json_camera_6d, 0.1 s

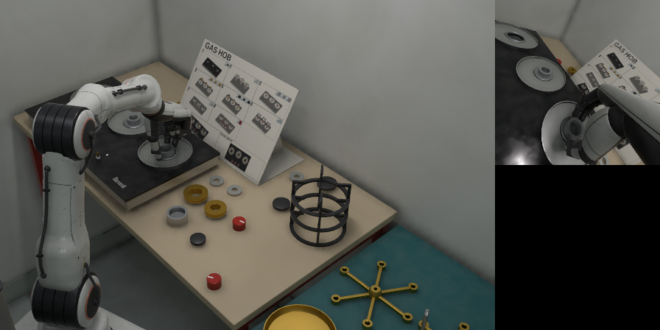R -241 -53 1880, -1 80 60, 38 -55 75, 54, tips 21 29 177, 34 104 178, 9 105 178, -14 56 90, -30 56 82. Base. Camera 1187, 0 -79 -61
{"arm": {"position": [-0.241, -0.053, 1.880], "rotation": [-0.927, -0.229, 0.298, 0.375, -0.551, 0.745], "gripper": 0.054, "thumb": [0.021, 0.029, 0.177], "index": [0.034, 0.104, 0.178], "middle": [0.009, 0.105, 0.178], "ring": [-0.014, 0.056, 0.090], "little": [-0.030, 0.056, 0.082]}, "base": [0.000, 0.000, 0.000]}

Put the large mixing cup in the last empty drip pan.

{"arm": {"position": [-0.240, -0.055, 1.879], "rotation": [-0.927, -0.229, 0.298, 0.375, -0.551, 0.745], "gripper": 0.054, "thumb": [0.021, 0.028, 0.177], "index": [0.034, 0.104, 0.178], "middle": [0.009, 0.104, 0.178], "ring": [-0.014, 0.056, 0.093], "little": [-0.031, 0.056, 0.083]}, "base": [0.000, 0.000, 0.000]}
